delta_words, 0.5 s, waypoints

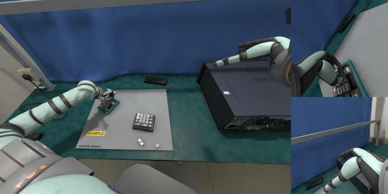R 199 154 246, -45 56 70, 83 -4 56, 81, tips 13 -10 103, 18 89 104, 3 90 105. L -249 530 416, -2 100 -5, -35 -5 -93, 0, tips 15 -33 90, 17 -42 91, 6 -37 55. Base. Camera 595, -5 77 63, 100 6 0

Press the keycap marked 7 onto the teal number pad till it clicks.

R away 1 tipaway 0i500500500m500500500 L left 6 down 2 away 68 tipaway 1 cw 34 tipright 1 open 15t499514500i497482500m500501507 B500500500
